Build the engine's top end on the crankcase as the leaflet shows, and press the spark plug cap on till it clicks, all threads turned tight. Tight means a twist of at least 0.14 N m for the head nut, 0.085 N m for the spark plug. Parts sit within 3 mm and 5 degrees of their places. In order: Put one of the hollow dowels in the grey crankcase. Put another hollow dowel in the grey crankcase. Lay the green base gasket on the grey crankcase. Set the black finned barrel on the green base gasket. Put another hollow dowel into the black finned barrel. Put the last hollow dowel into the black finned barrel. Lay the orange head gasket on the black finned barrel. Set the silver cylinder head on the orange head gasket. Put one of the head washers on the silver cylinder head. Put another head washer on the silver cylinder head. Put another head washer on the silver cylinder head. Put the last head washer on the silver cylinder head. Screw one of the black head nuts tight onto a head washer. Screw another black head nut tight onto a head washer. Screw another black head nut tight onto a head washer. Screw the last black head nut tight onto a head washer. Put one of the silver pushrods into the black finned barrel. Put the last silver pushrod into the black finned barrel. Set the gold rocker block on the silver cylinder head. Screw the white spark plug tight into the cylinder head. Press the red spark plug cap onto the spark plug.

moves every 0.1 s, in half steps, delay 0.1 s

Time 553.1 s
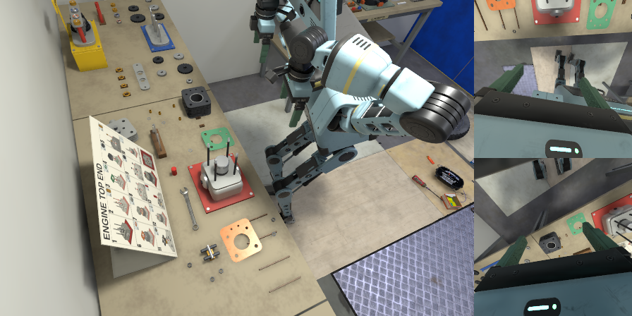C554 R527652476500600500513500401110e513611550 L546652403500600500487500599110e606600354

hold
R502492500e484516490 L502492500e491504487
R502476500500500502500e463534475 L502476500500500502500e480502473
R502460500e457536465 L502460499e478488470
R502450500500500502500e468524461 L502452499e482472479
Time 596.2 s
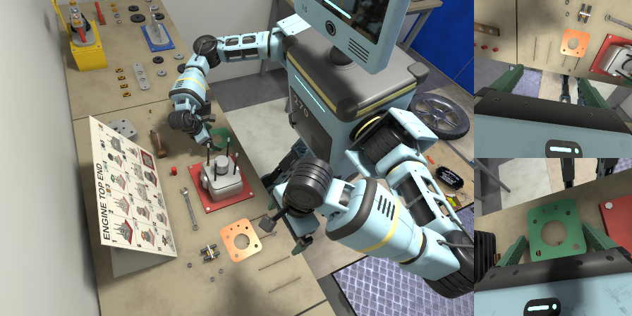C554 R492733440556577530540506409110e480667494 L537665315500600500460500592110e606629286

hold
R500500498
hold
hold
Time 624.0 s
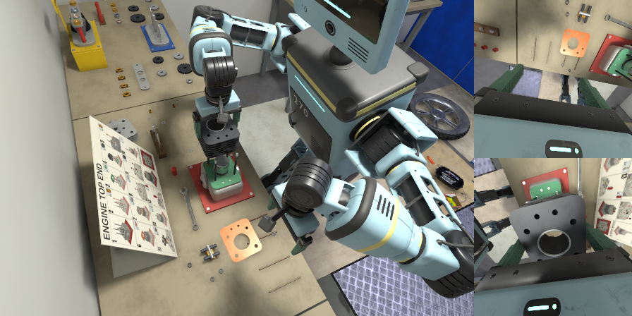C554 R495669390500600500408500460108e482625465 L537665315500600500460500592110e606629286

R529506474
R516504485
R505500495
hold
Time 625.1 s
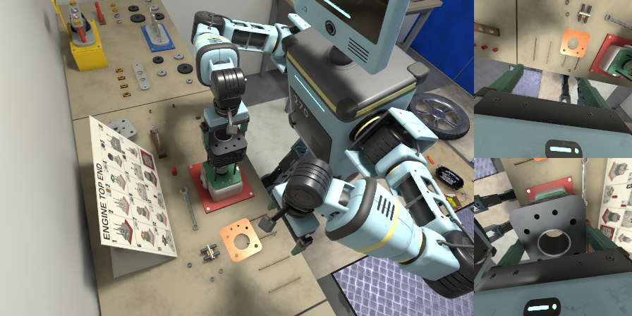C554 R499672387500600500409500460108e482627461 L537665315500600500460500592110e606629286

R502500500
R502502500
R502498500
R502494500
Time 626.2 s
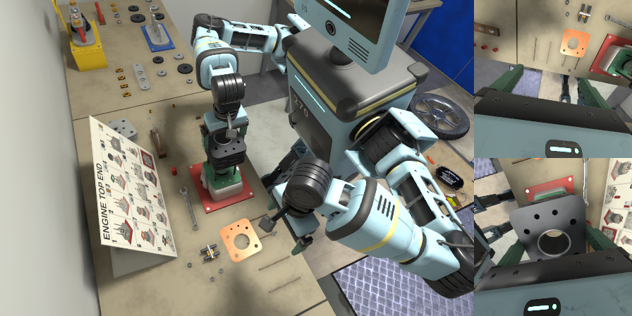C554 R499677386500600500409500459108e482630461 L537665315500600500460500592110e606629286

R500552500
R500556500e496528499
R500554500e496528499
R500548500e498524500
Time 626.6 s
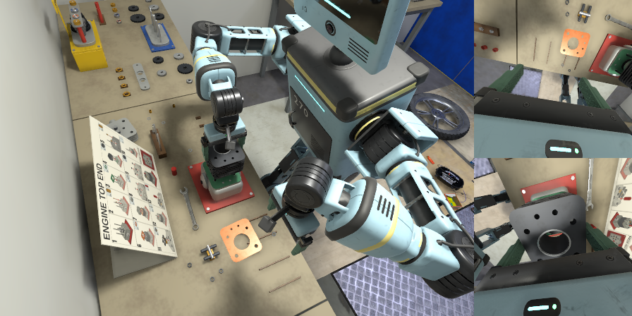C554 R499691386500600500409500459108e481637461 L537665315500600500460500592110e606629286

R500534500e498518500
R500516500e500508500
R500504500e500502500
Re500496500
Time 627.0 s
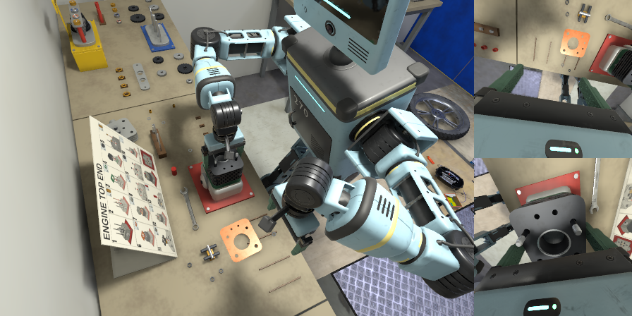C554 R499699386500600500409500460108e480641461 L537665315500600500460500592110e606629286

hold
hold
R500490500
hold
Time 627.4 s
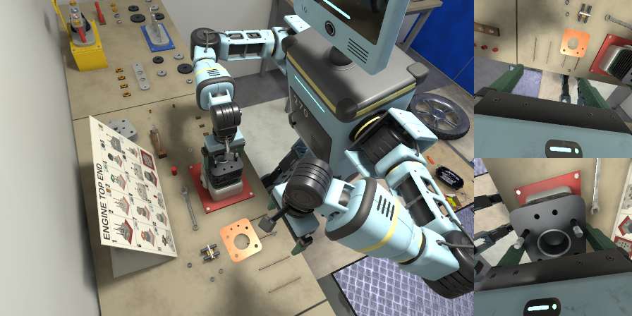C554 R499699386500600500409500460108e480641461 L537665315500600500460500592110e606629286

hold
R500492500
R500494500
R500500500
R500502500
R500502500
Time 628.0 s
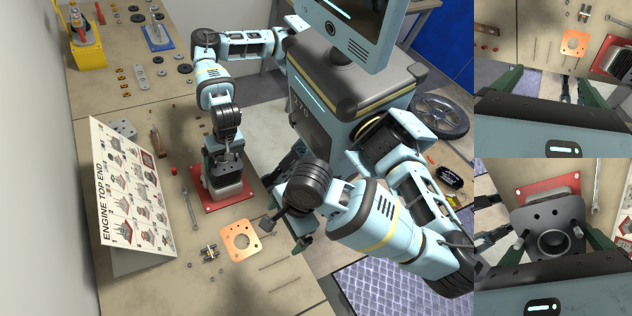C554 R499700386500600500409500460108e480641461 L537665315500600500460500592110e606629286

R500502500
R500504500
R498504500
R498502500
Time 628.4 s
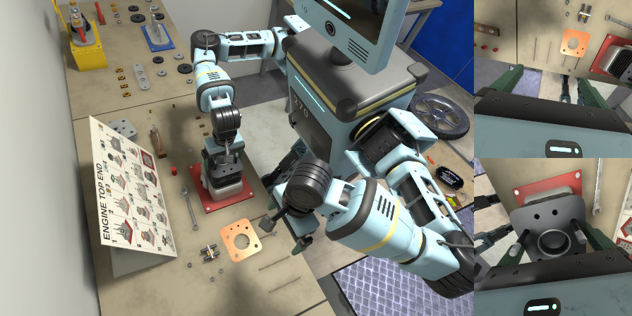C554 R499703386500600500409500459108e480643461 L537665315500600500460500592110e606629286

R498502500
hold
R500492500500500500500
hold
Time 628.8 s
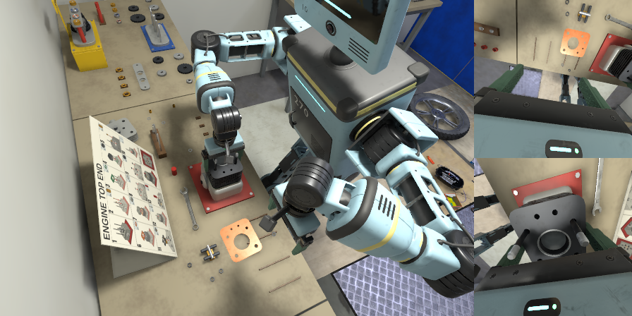C554 R499703386500600500408500460108e480643461 L538665315500600500460500592110e606629286

hold
hold
hold
hold
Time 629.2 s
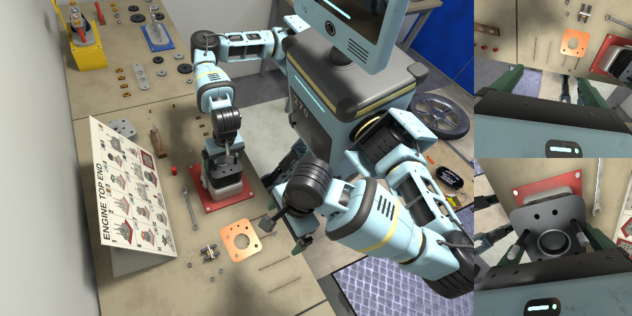C554 R499703386500600500408500460108e480643461 L537665315500600500460500592110e606629286

R500500500500500498510
hold
hold
hold
hold
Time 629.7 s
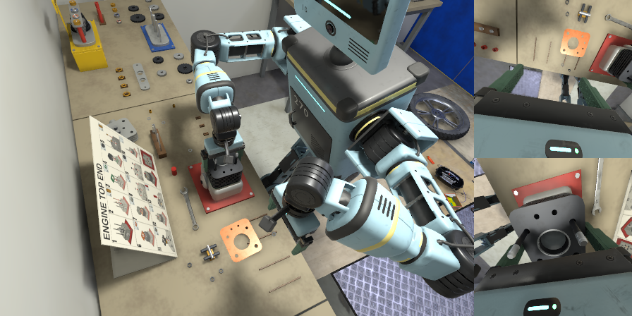C554 R499703386500600500408500460110e480643461 L537665315500600500460500592110e606629286

hold
R500500500
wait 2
R500482500
R500460500
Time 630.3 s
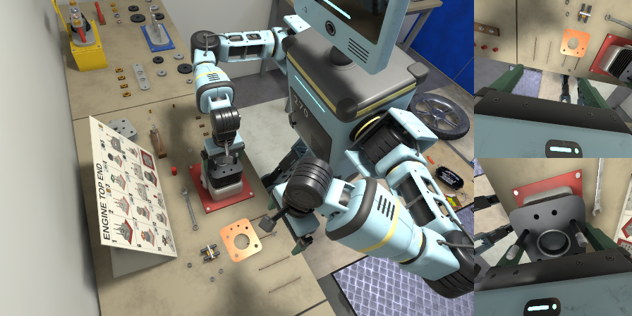C554 R499703386501600500408501460110e480643461 L537665315500600500460500592110e606629286

R500438500
R501428502
R500424500
R499430504500498500460
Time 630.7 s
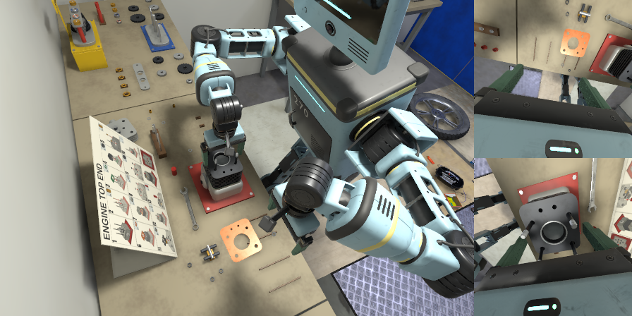C554 R499692386500600500408500460110e481637461 L537665315500600500460500592110e606629286

R489450520500496500460
R476472539500494500460
R458500572500494500460
R443520597500492500460
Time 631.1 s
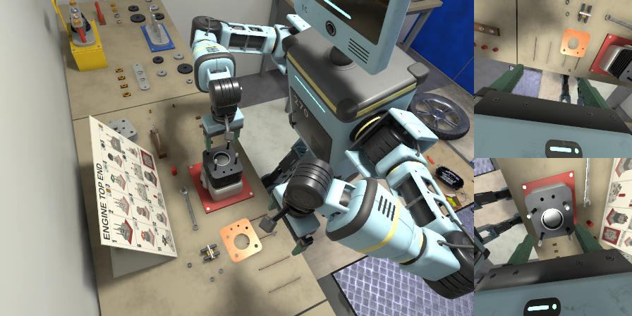C554 R496680392500600500410500457066e479633470 L538665315500600500460500592110e606629286

R436536612500492500471e489522621
R433544614500492500500
R433548614500492500500
R436552612502494500500
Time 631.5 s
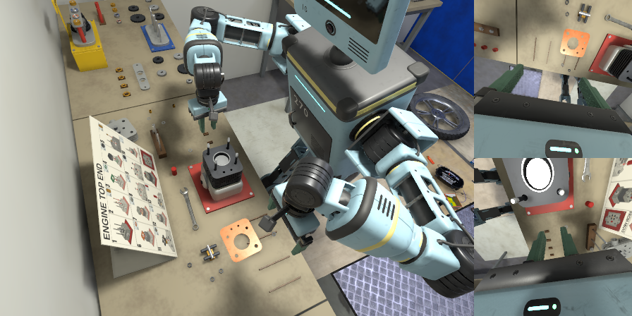C554 R482689416500600499413500452029e478639496 L537665315500600500460500592110e606629286

R436552610502494500500
R437554608500494500500
R436558610500494500500e535520593
R436558610500494502500
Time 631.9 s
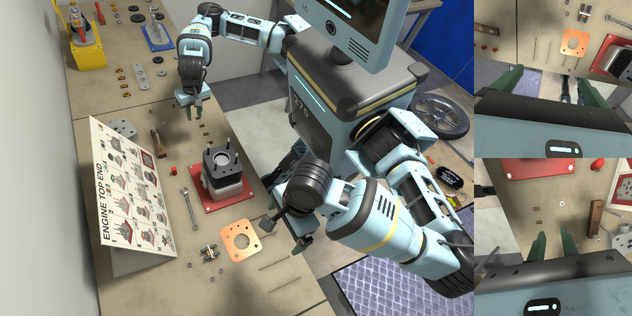C554 R468700440500600500415500447029e484645518 L537665315500600500460500592110e606629286

R434558610500492502500
R437560608500492500500
R437560606500494500500
R438560602500494502500
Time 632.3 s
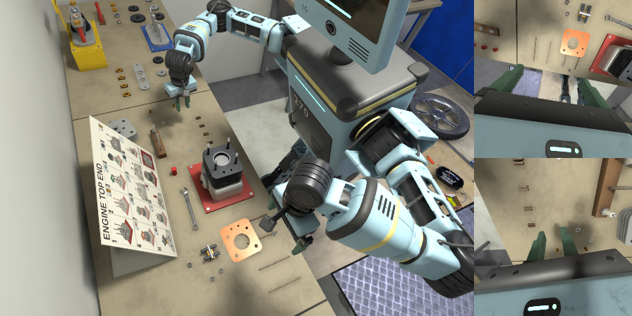C554 R454713464500600499418500443029e492650532 L537665315500600500460500592110e606629286

R447556590500492502500
R457548576
R469538552501494502500e506502508
R480530530
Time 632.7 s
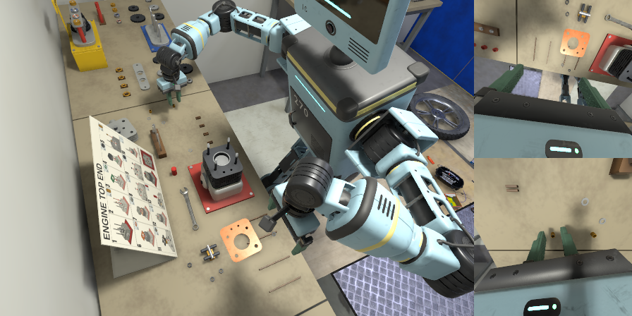C554 R445724481500600499420500439029e496652536 L537665315500600500460500592110e606629286

R490526514500498500500
R497526503
R500516500
hold
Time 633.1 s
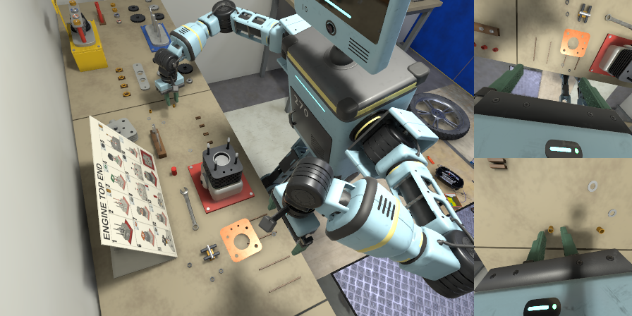C554 R442730485500600500422500438029e496653536 L537665315500600500460500592110e606629286

R500500500
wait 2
R502502500
R503504503
R505506505
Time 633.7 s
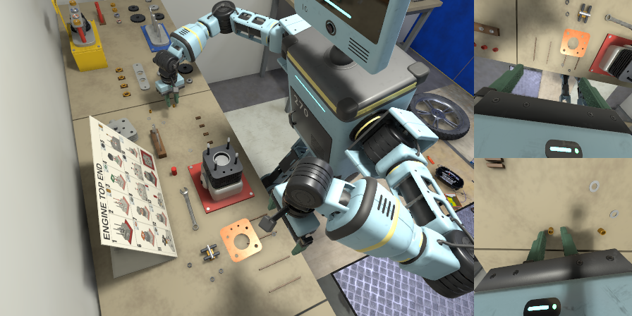C554 R442731485500600500422500438029e496654536 L537665315500600500460500592110e606629286

R503510503
R502512500
R500512500
R500512500
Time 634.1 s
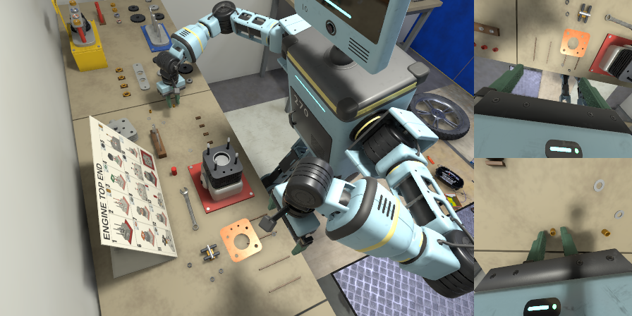C554 R443733486500600500422500438029e496654536 L537665315500600500460500592110e606629286

R500512500
R500512500
R498510500
R498510500
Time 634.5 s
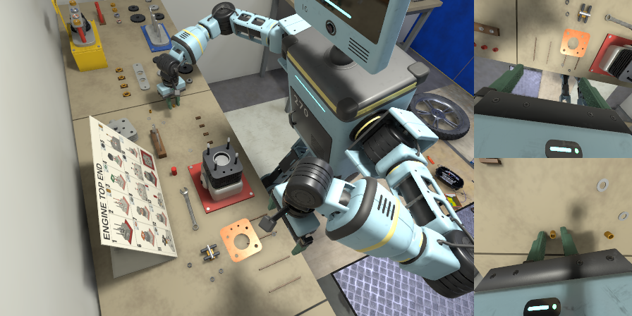C554 R443735486500600500422500438030e496655536 L537665315500600500460500592110e606629286

R500500500
hold
hold
hold
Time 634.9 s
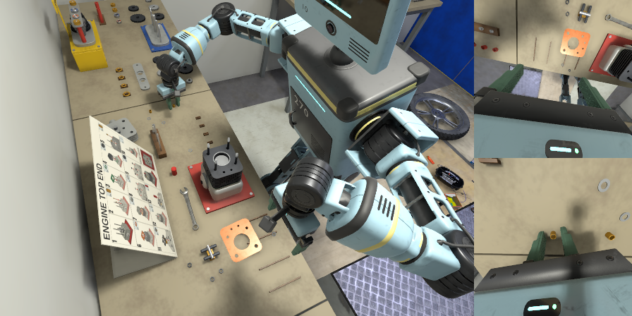C554 R443735486500600500422500438029e496655536 L537665315500600500460500592110e606629286

hold
hold
R498492500
R500486500
R500488500
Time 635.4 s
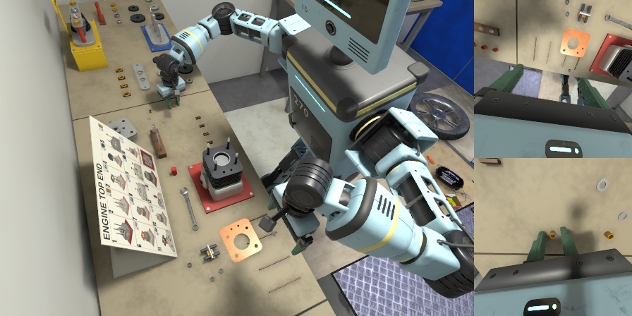C554 R443734486500600500422500438029e496655536 L537665315500600500460500592110e606629286

hold
hold
hold
R500500500502500500470
hold
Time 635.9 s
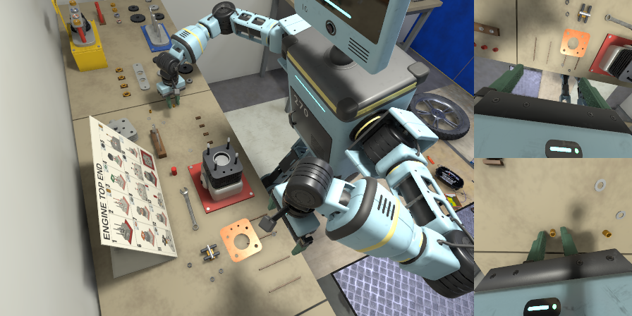C554 R443733486500600500422500438028e496654536 L537665315500600500460500592110e606629286

hold
hold
hold
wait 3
R500486500
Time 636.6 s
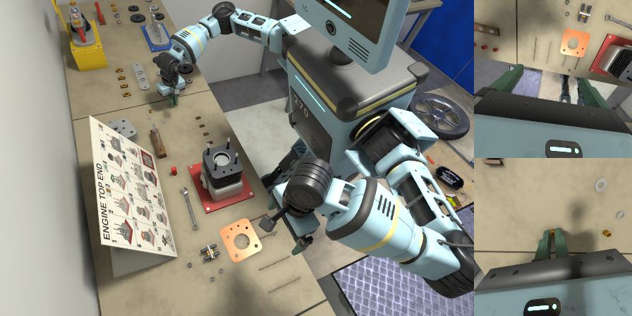C554 R443733486500600501422500438010e496654536 L537665315500600500460500592110e606629286

R500470498
R504462491
R512464476
R525456446
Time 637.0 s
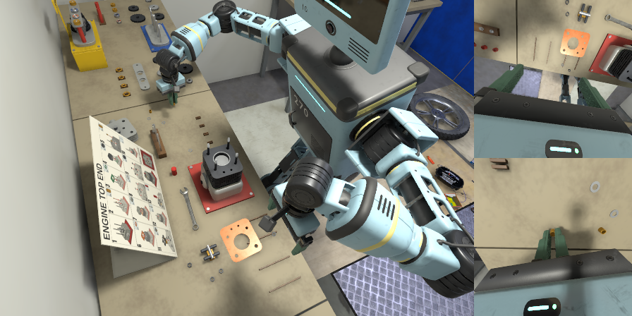C554 R444727484500600500422500438010e496653537 L537665315500600500460500592110e606629286

R538448419
R547442400
R551442393e466482453
R551442391e462478444
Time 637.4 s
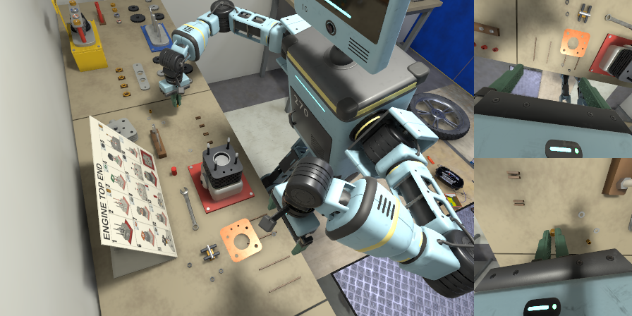C554 R452716466499600500422499438010e491650530 L537665315500600500460500592110e606629286

R554442389
R554442389500498498500
R552440389
R552442389
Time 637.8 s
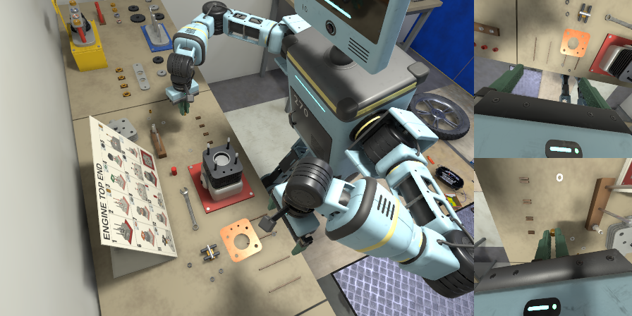C554 R462705445499600500422500438010e485647519 L537665315500600500460500592110e606629286

R554444389e472470405
R551442391e478464402
R551442391
R551444393
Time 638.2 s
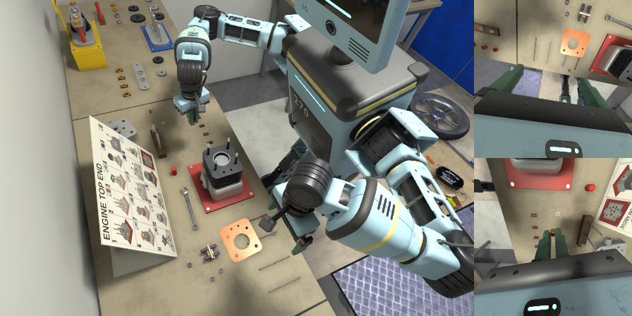C554 R473692421500600500422500437010e478641498 L537665315500600500460500592110e606629287

R548446396
R542452411
R535462430
R521474454
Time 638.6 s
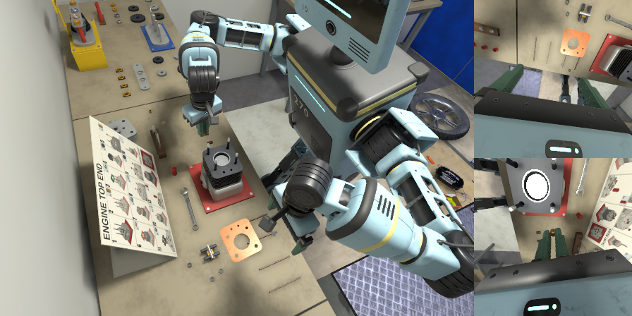C554 R484680398500600500422500437010e479633472 L537665315500600500460500592110e606629286

R513488472
R505506487
R501518496
R500516502
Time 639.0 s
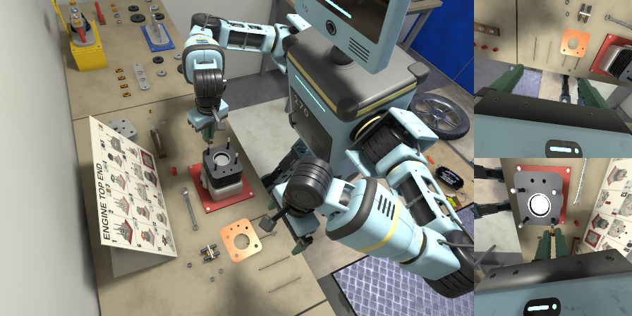C554 R486678392500600500422500437010e479633468 L537665315500600500460500592110e606629286

hold
hold
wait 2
R500502500
R500504502
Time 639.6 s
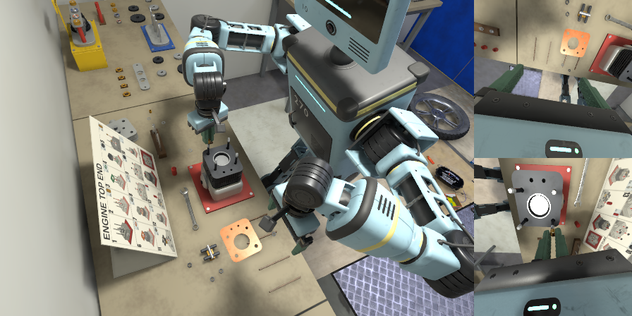C554 R486680393500600500422500437010e479634469 L537665315500600500460500592110e606629286

R500508502
R500510500
R500510500
R500510500
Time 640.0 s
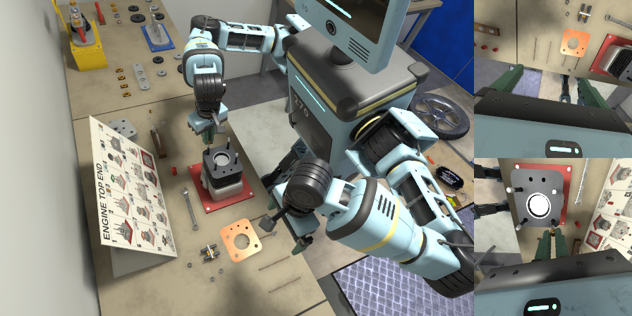C554 R486682393500600500422500437010e479635469 L537665315500600500460500592110e606629286

R500510500
hold
hold
hold
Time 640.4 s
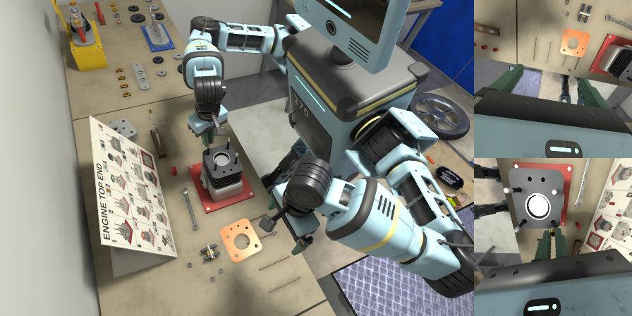C554 R486683393500600500422500437010e479635469 L537665315500600500460500592110e606629286

R500510500
R500522500
R500540500
R498548500
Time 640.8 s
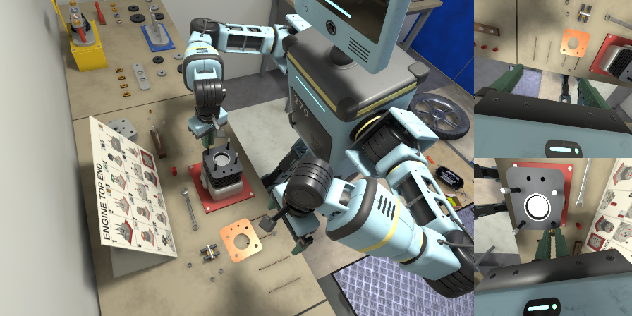C554 R487686393500600500422500437010e479637469 L537665315500600500460500592110e606629286

R500544500e497516503
R500528502
R498514501
hold
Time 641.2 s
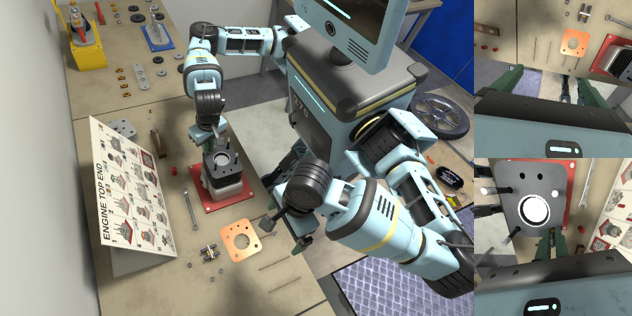C554 R487694393500600500422500437010e478640470 L537665315500600500460500592110e606629286

hold
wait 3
R498504501
R498508501
R498512501
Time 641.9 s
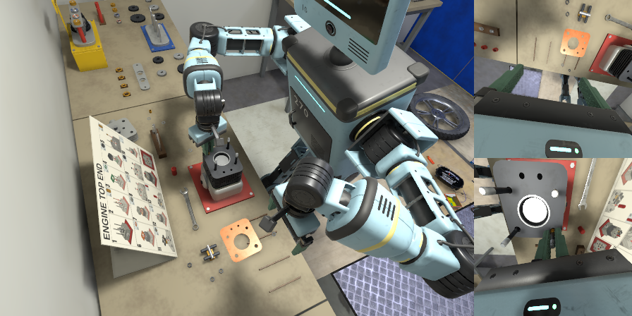C554 R487695393500600500422500437010e478641470 L538665315500600500460500592110e606629286

R498514501
R498514501
R498512501
R498512501
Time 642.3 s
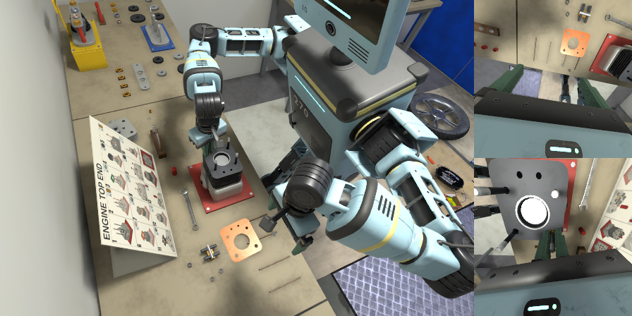C554 R487697393500600499422500437010e478642470 L538665315500600500460500592110e606629286

hold
R498500500
hold
hold
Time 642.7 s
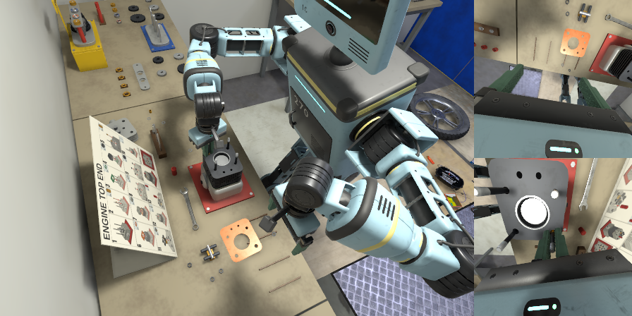C554 R487697393500600500422500437010e478642469 L537666315500600500460500592110e606629286

hold
hold
hold
R498500501500500500510
hold
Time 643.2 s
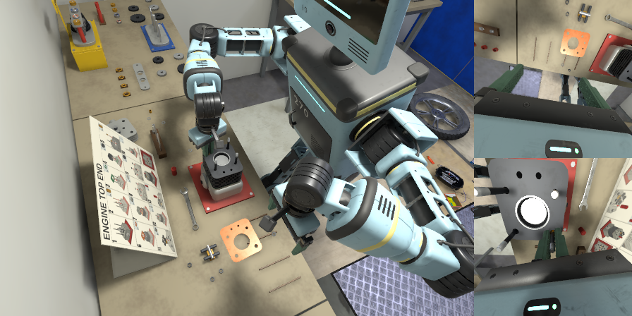C554 R486697393500600500422500437012e478642470 L538665315500600500460500592110e606629286

hold
hold
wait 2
R502484500
R502464500
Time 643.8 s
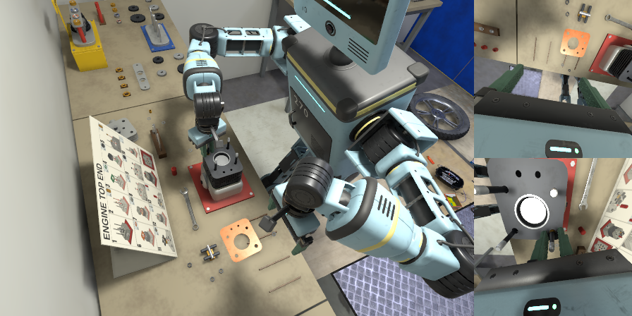C554 R486697393500600500422500437020e478641470 L537665315500600500460500592110e606629286

R500444500
R500436500
R500438500
R497452503500500500510
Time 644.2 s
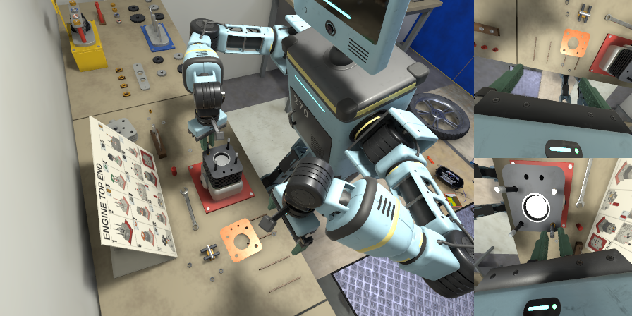C554 R486685393500600500422500437020e479635469 L537665315500600500460500592110e606629286

R485480521
R465506541
R445528565
R431542582
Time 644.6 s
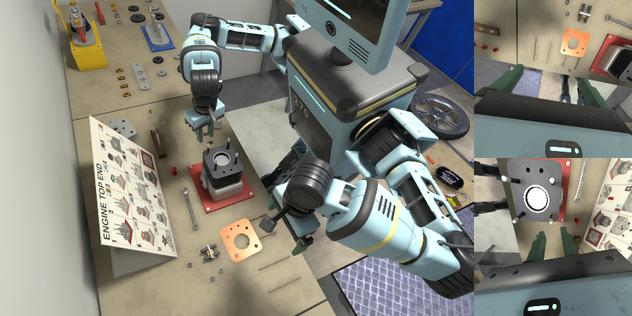C554 R481682399500600500422500437030e478636478 L538665315500600500460500592110e606629286

R425548591
R425550591e503524583
R422552592e507522580
R423552590e511524575
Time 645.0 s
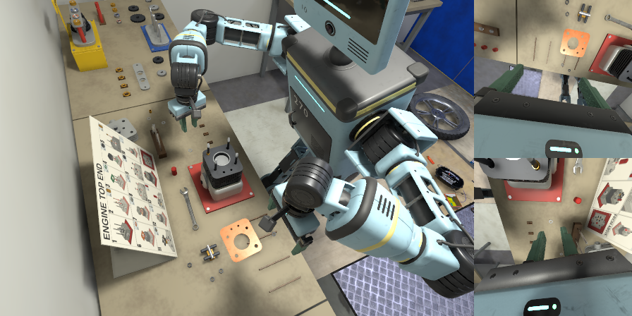C554 R465692418500600500422500437030e478642496 L537665315500600500460500592110e606629286

R422552592500502500500e514524569
R424552593
R425552591
R425554591500500500500
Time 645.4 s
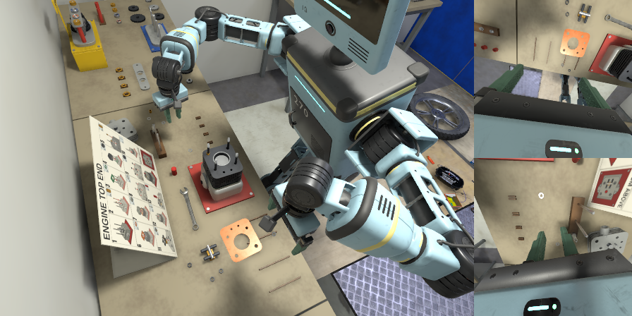C554 R451702436500600500422500438030e480646507 L537665315500600500460500592110e606629286

R423552588
R423554590
R425556589500500502500
R430552584
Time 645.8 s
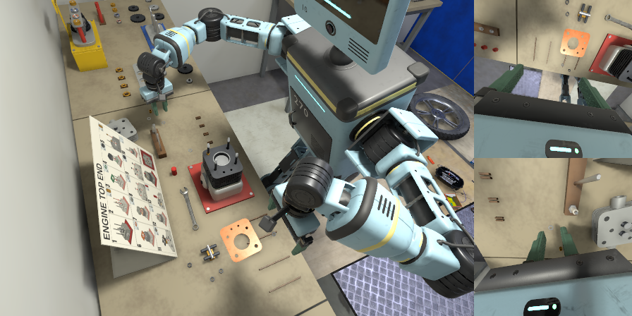C554 R432715458501600500422501438030e483652515 L537665315500600500460500592110e606629286

R439546572
R449540558
R467534535
R481528520
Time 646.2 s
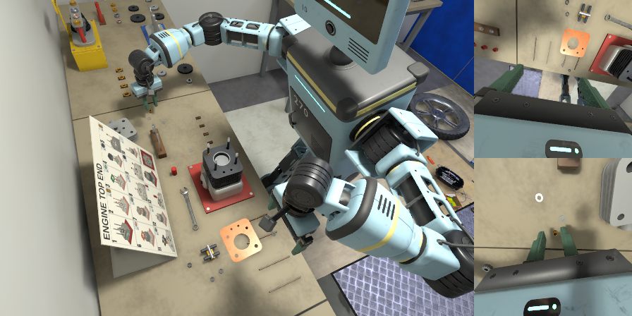C554 R420725473501600500422500438030e483656514 L537665315500600500460500592110e606629286

R492524508
R498522501
R500514498
hold
